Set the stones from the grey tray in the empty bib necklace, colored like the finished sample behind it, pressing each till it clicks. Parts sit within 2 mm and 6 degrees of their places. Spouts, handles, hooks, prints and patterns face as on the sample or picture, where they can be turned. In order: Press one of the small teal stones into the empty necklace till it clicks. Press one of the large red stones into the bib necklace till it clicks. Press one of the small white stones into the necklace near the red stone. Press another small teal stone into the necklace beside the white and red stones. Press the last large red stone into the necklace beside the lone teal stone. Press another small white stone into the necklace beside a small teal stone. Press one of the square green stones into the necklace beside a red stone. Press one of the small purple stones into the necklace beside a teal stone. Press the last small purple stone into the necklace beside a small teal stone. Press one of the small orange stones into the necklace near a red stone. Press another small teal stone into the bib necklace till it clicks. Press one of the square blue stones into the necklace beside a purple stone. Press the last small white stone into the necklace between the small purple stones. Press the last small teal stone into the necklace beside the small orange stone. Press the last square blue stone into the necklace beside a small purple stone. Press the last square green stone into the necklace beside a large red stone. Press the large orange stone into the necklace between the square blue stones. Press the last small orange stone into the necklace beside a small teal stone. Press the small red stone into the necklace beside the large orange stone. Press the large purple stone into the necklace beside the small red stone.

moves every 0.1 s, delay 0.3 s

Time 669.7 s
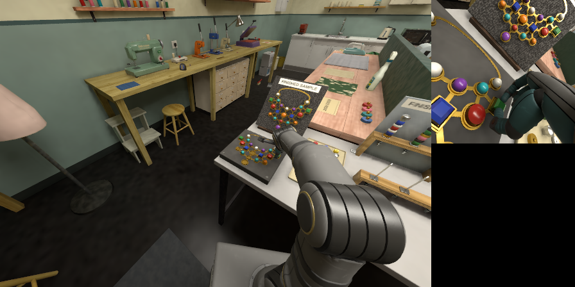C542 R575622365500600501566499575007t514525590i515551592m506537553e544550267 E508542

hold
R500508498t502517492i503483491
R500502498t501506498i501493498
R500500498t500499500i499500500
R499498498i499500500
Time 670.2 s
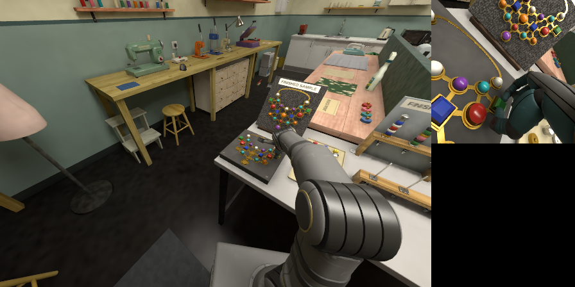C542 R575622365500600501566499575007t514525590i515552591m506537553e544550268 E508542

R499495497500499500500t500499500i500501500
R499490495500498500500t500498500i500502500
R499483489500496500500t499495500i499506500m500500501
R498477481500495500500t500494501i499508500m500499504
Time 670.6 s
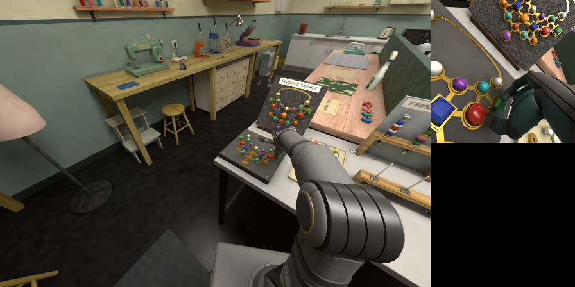C542 R575621364500600500566500575008t514524590i515552592m506537553e544549266 E508542

R497474468500495500500m500499506
R495473457500495500500t500498500m500499506
R495474451500495500500m500500505
R495477451500495500500
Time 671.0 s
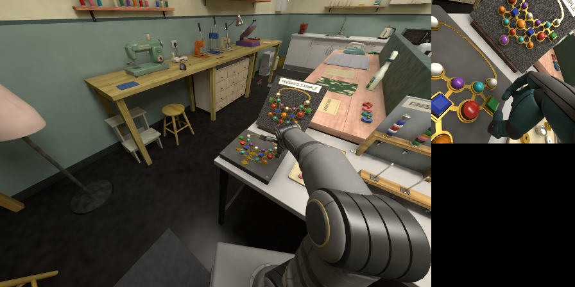C542 R574614360500600500562500578016t513519591i514558592m506537556e548548257 E508542

R496481459499496500500
R496485468499497500500e511506478
R498491481
hold
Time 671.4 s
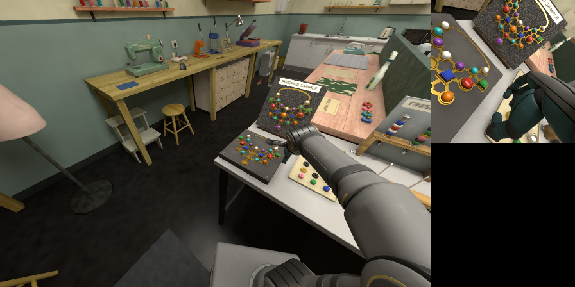C542 R572604343500600501557499582018t514518590i514560592m506536562e554549237 E508542

hold
hold
R499501498 B500498499
B499493494
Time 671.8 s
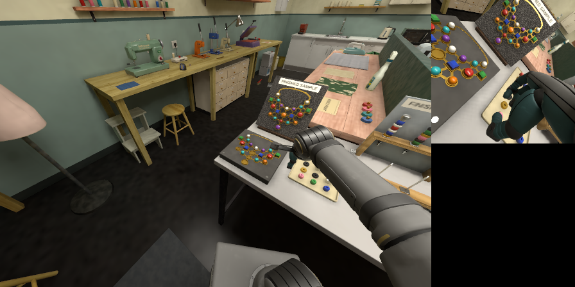C542 R572601337501600500555500583018t514518590i514560592m506536562e557551232 E508542

B498486487
B497478480
B495471473
B494464467
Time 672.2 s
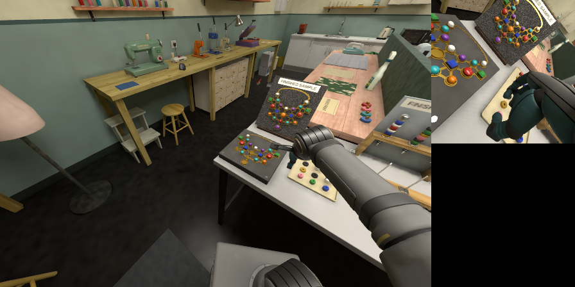C542 R572601337501600500555500583018t514518590i514560592m506536562e558551232 E508542

B493457461
B492451456
B490446451
B489441447
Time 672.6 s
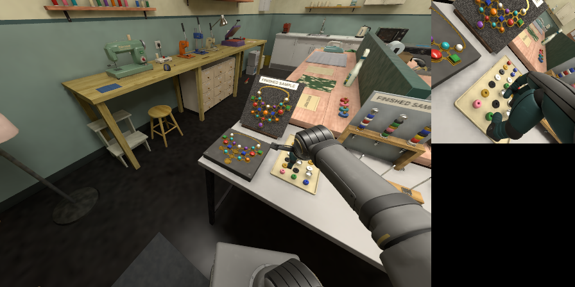C542 R572601337501600500555500583018t514518590i514560592m506536562e560551231 E508542

B488437443
B488434440
B487432437
B486431436
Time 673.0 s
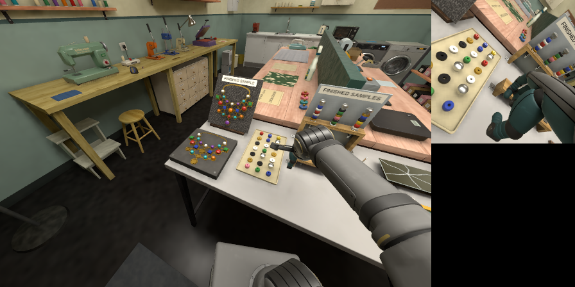C542 R572601337501600500555500583018t514518590i514560592m506536562e561551231 E508542

B486429435
B487429435
B487430436
B487432438
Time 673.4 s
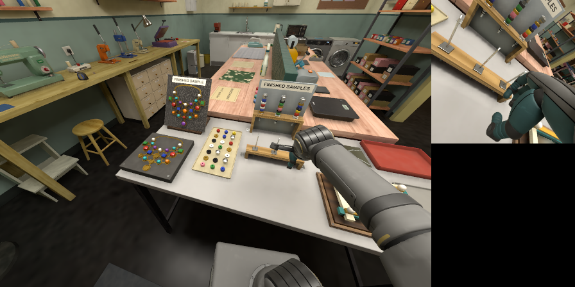C542 R572601337500600500555500583018t514518590i514560592m506536562e557551232 E508542

B487434440
B488437442
B489441446
B490445450
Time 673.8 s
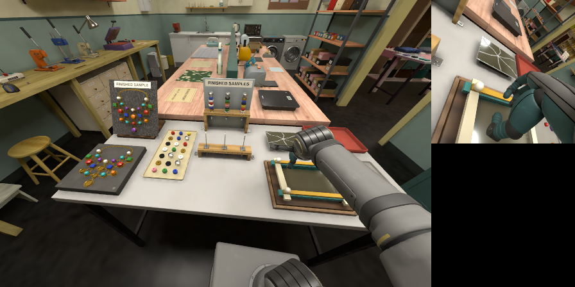C542 R571601337500600500555500583018t514518590i514560592m506536562e560551231 E508542

B491451455
B493457460
B494463466
B495470473
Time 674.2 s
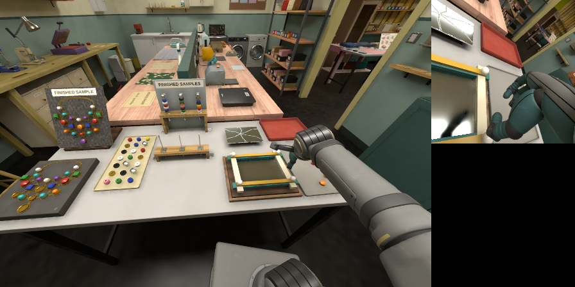C542 R571601337500600500555500583018t514518590i514560592m506536562e559551231 E508542

B496477480
B498485486
B499492492
hold
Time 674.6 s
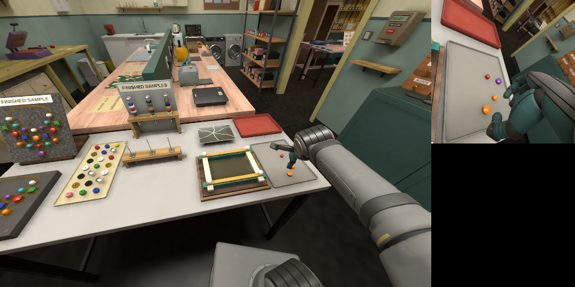C542 R571601337500600500555500583018t514518590i514560592m506536562e557551232 E508542

hold
hold
hold
R500502499
